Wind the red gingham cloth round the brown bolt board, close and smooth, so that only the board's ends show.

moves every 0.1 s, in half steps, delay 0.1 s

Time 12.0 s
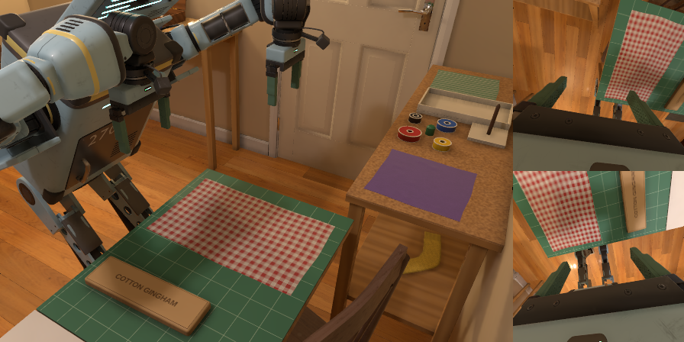C534 R445612443499600500450500414110e401569380 L518608495500600499450499414110e508569569

hold
hold
hold
R500514477
R502528452
R503544429500498500500
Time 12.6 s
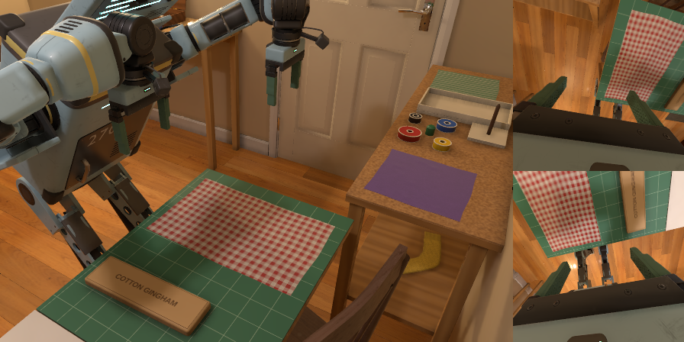C534 R445613441499600500450500414110e400570379 L518608495500600499450499414110e508569570

R506554418
R505560414e445550465
R505564416500498500500e446548471
R503568422499498498500e452548477
R505572425e457546481
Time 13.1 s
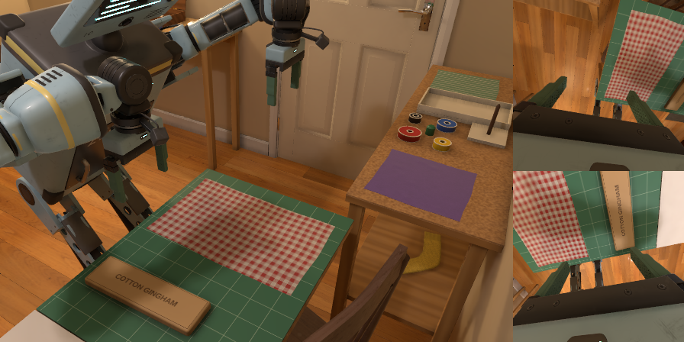C534 R446628419499600500451500413110e388584370 L518608495500600499450499414110e508569570

R505578430499498498500e461546485
R505582437e465542488
R504586444e474538492
R503590454
R502586468499498498500
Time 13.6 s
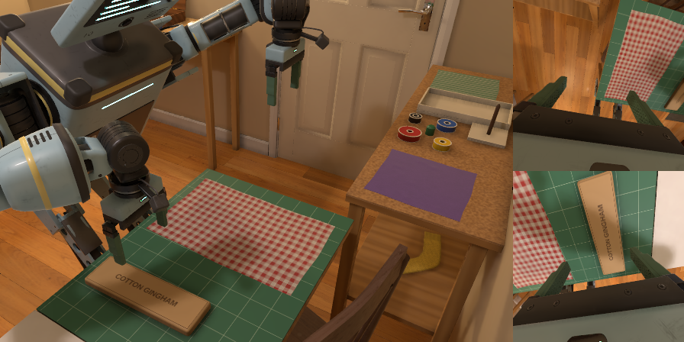C534 R447650401499600500452500412110e378596366 L518608495500600499450499414110e508569570

R501580478
R502564487
R501552495
R502530499
hold
